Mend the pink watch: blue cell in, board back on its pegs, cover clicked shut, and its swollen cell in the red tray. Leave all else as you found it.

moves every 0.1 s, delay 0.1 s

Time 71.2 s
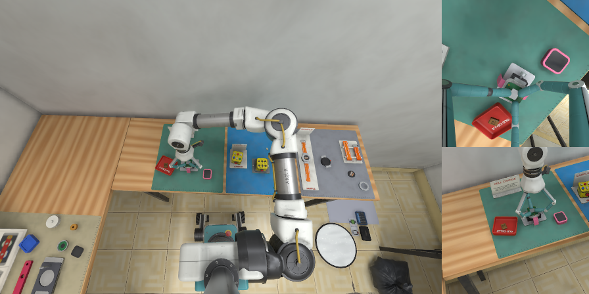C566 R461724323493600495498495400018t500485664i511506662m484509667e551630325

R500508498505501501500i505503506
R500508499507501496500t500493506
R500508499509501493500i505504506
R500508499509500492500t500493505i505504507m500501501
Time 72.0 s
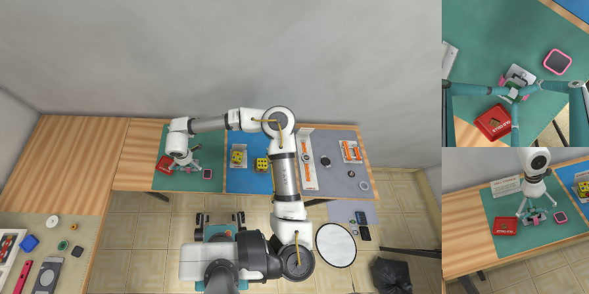C566 R461723324499600507498507400023t500481667i513505664m482509667e547625324

R501500501493500499500t500496502i505506507
R501497500t500497501
R500496499t500498501
R500496498t500501499i505503504m501499499
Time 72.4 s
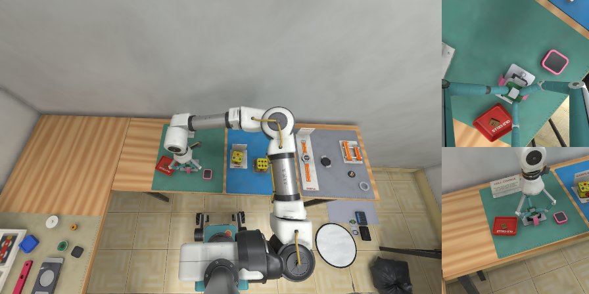C567 R461723323500600501498501400026t500478669i514508667m483510669e547626324

R499496499t500504498i502500499
Rt500504498i500499497
R499498499i499499497
hold
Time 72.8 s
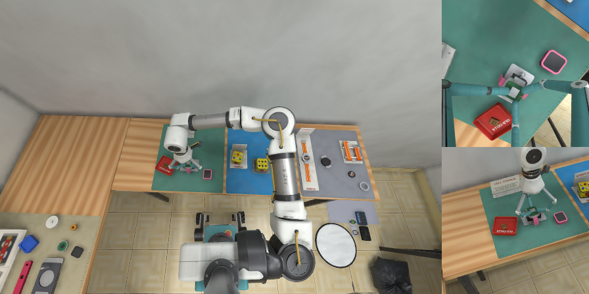C567 R462722323500600500498500400025t500482667i517510668m484509668e548626324

Rt500500501
Rt500499501
R499498499t500494501i505503500m495503500
R499495499t500488500i510506500m490506500
R500491499t500486511i512507511m487508511
R501487498500499500500m491505511
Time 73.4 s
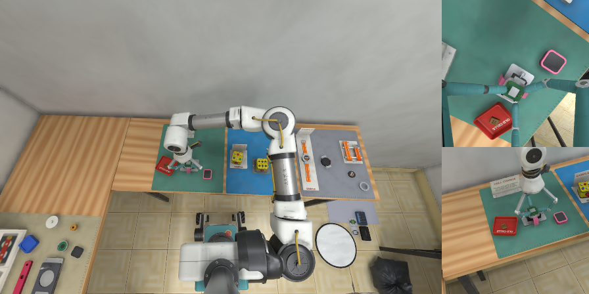C567 R462721323500600500498500400048t500469671i526515670m474515671e548626323

R506486496500496500500t500496508i504502508
R512489492500491500500
R522493487500485499500i500500501
R533498481500478499500e532497498
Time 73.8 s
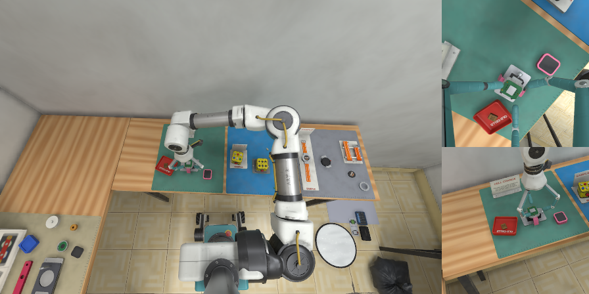C567 R465717321500600500506500400056t500465679i530517678m470517679e552624323

R540504478500474499500e539501498
R544509476500472500500e542504498
R540514478499474500500e536509499
R532517482499479500500
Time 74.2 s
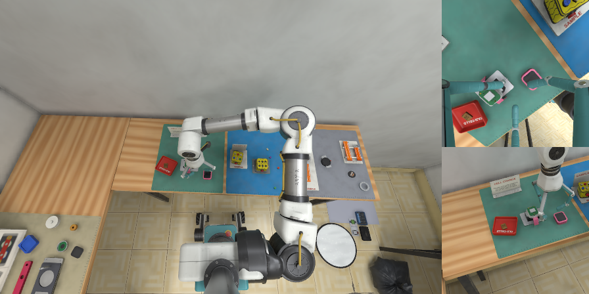C567 R477719315500600501531501405056t500465679i530517679m470517679e561623322

R521517487499485499500
R512513492
R505508496500496499500
hold
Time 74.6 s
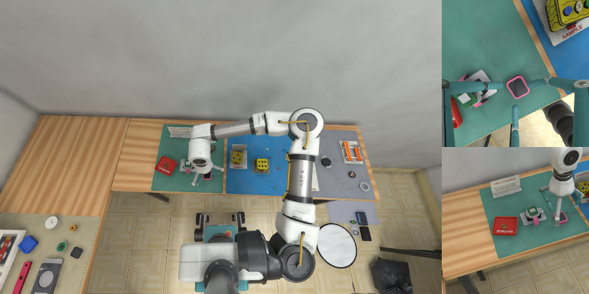C567 R483723310500600500546500411056t500465679i530517679m470517679e568626322

hold
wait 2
R499502499
R499504499
R499509499
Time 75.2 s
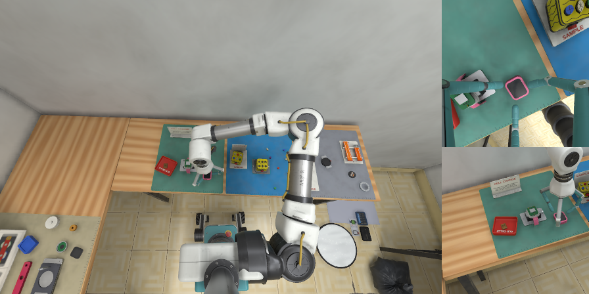C567 R484724310500600500546500411056t500465679i530517679m470517679e568626322

R499513499
R499513499
R499511499
R499507499
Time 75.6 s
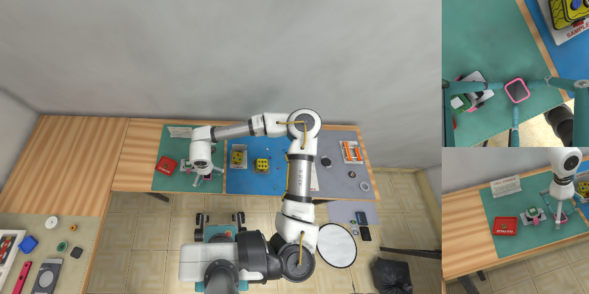C567 R484728310500600500546500411056t500465679i530517679m470517679e567628323

hold
hold
hold
hold
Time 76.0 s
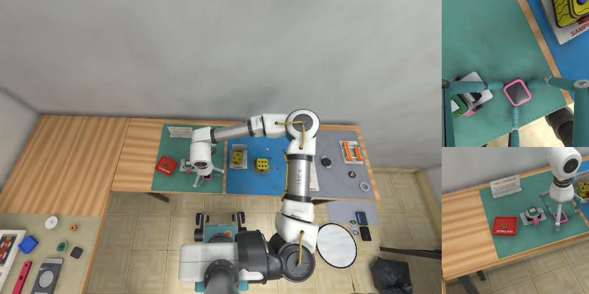C567 R484730310500600500546500411056t500465679i530517679m470517679e567629323

Rt500505489i496498489m504498489
hold
Rt500504492i496498492m504498492
Rt500501503i498499503m502499503
hold
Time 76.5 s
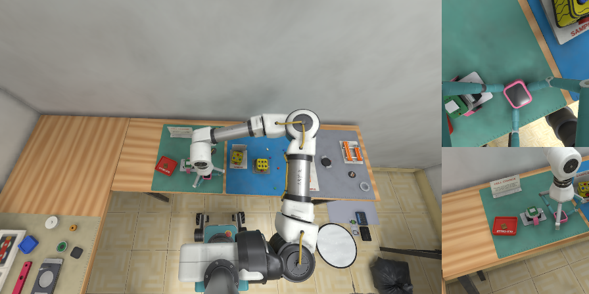C567 R484730310500600500546500411050t500469669i527516669m473516669e567629323

Ri497498503
hold
hold
R499497499i498499499
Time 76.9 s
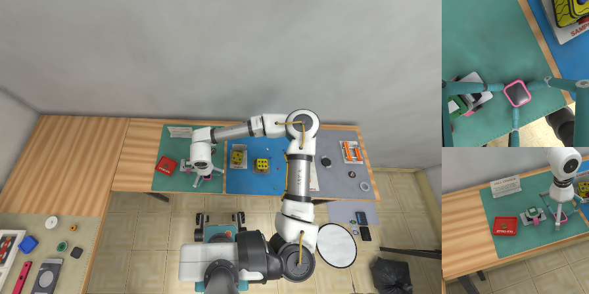C567 R484730310500600500546500411050t500469673i527516674m473516673e567629323

R499496499
R499494499m503498499
R499492499
R498487500
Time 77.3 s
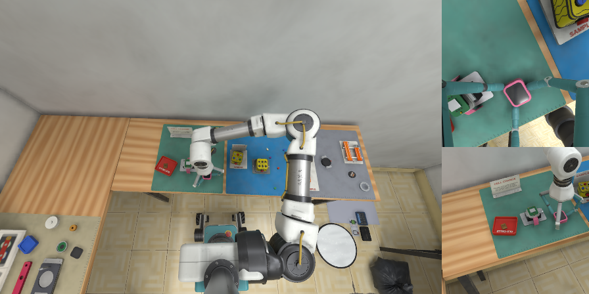C567 R484728310500600500546500411050t500469673i527516674m473515673e567629323

R496481501m502499499
R490476504
R481474508
R470476514
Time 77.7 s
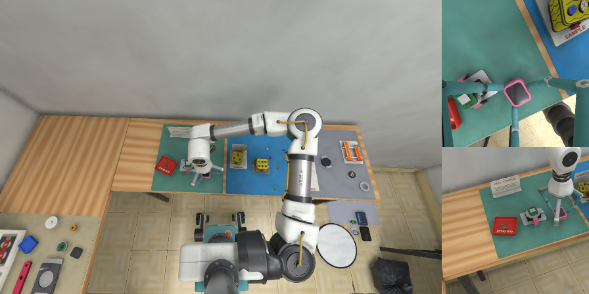C567 R482723311500600500546500411050t500469673i527516674m473515673e567627322

R461480519
R455487522
R455492523e463501502
R460497520
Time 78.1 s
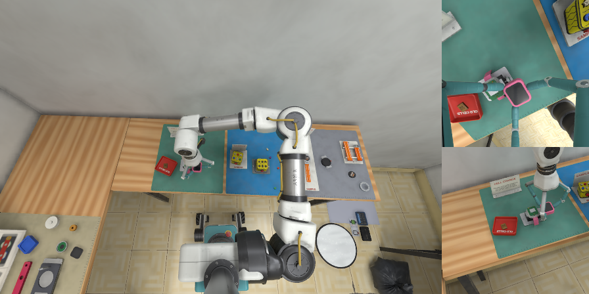C567 R471717318501600500546499411050t500469673i527516674m473515673e558625323

R468500515
R479503509
R488504505
R495503502501500501500
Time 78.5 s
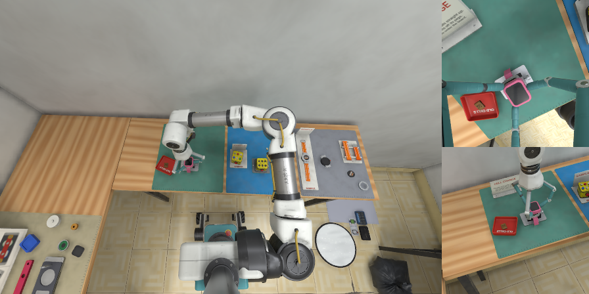C567 R461719324501600499546499411050t500469673i527516674m473515673e548627324

hold
hold
hold
hold
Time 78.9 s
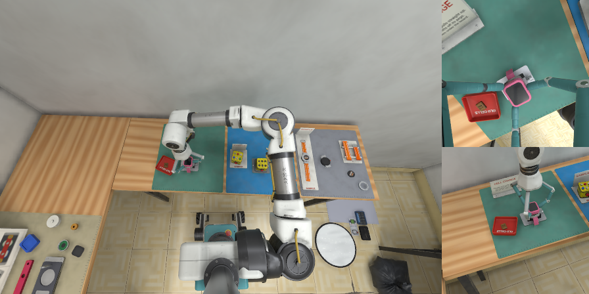C567 R461719324500600500546500411050t500469673i527516674m473515673e548628324

R499500500
R499503500
R499505500
R499507499
R499506498
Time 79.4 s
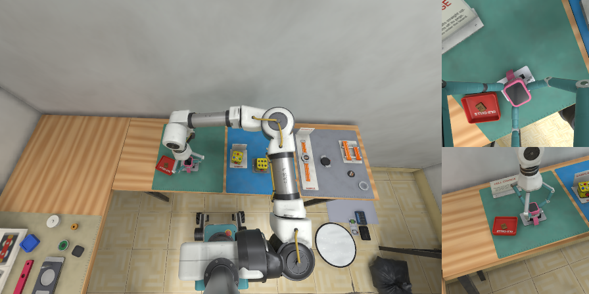C567 R461721325500600500546500411050t500469673i527516674m473515673e548629325

R499506498
R499505499
R499504499
hold
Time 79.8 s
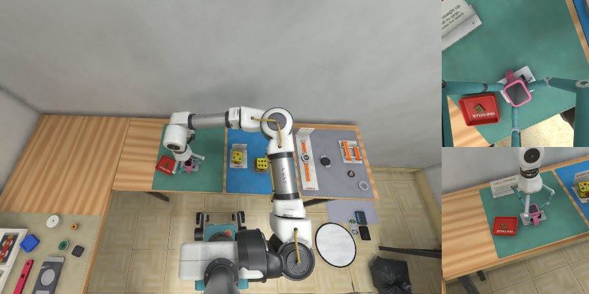C567 R461723324500600500546500411050t500469673i527516674m473515673e547630325

R499501499
hold
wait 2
R499500499t500508497i491494496m509495497
R499501499t500517492i481488490m520489491
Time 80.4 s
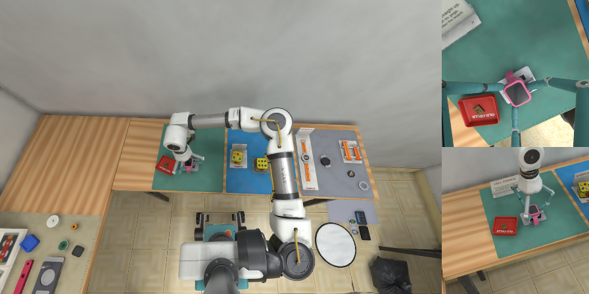C567 R460723324500600500546500411049t500469673i527515673m473515673e547630325

R499504499t500525487i471482483m529484484
R499506499i471483484
R499508499t500523489
R500510499t500522490m527483486
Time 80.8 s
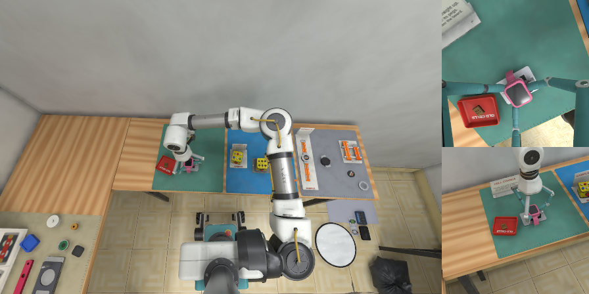C567 R460724325500600500546500411046t500472671i526515672m475515672e547630325

R500511499
R500513499
hold
hold
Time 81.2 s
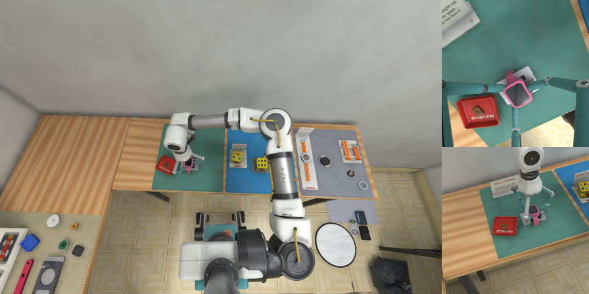C566 R460725325499600500546500411046t500471671i527515671m475515671e546631326

R500508499
R500503499
R500500499
R500498499
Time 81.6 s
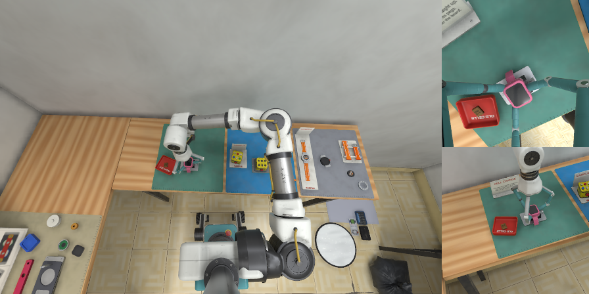C566 R460725325500600500546500411046t500471671i526515671m475515671e546631326

R500498499
hold
Rt500523489m528483485
hold
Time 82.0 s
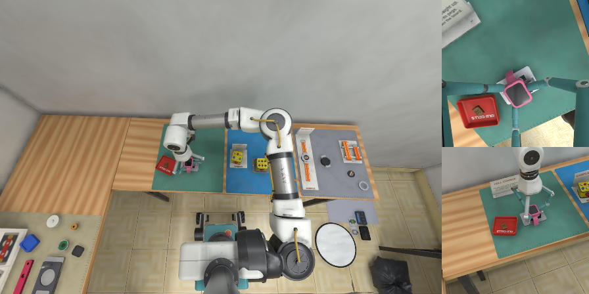C567 R460724325500600500546500411046t500471671i526515671m475515672e547631325

hold
hold
R499498499t500521491i474485488m526485487
R499497499t500515494i480488492m520488491
Rt500509498i486492496m513492495
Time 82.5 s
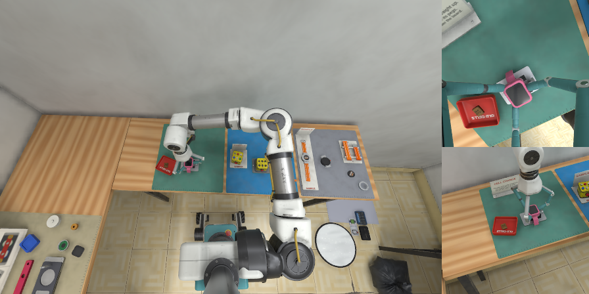C567 R461724324500600500546500411046t500471671i526515672m475515672e547631325

R500496499t500506499i490494497m509494497
Rt500505500i492495498m507495498
Rt500504499i494497498m505497498
Rt500503499i495498498m504498498
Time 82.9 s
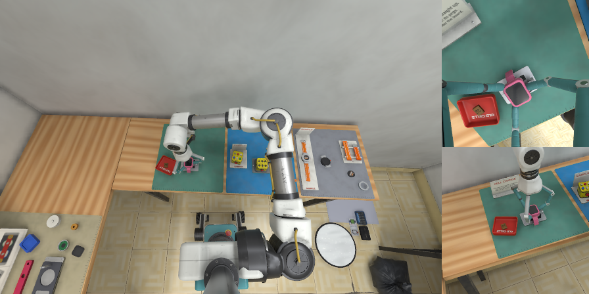C567 R461724324500600500546500411049t500469673i527515673m473516673e547630325

Rt500502499i496498498m503498498
Rt500501500i497498499m503498499
Ri498498499
R499498499t500501500i499499500m502499500
Rt500501500i499500500m501500500
R499496499t500500503i500501503m499500503
R499493499t500499505i501501505m499501505
R499489499t500499505i501500505m499501505
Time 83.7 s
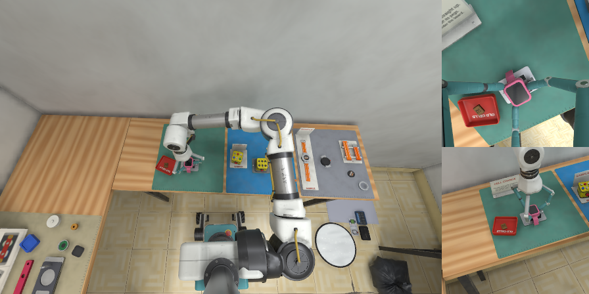C567 R461723324500600500546500411052t500468676i528516676m472516675e547630325

R499485499t500499503
R499484499t500499501i501500501m499500501
R499484499t500498501
R499488499i501501500
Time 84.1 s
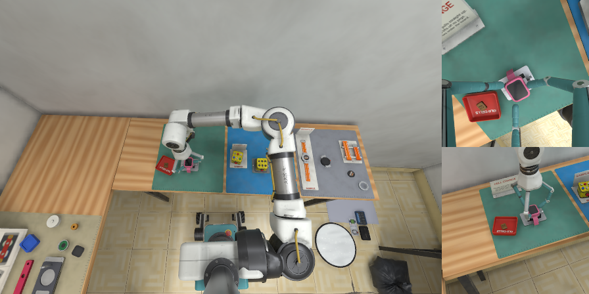C567 R460719325500600500546500411054t500467679i529516680m471517679e548628325

R499492499
Rm499501501
hold
hold
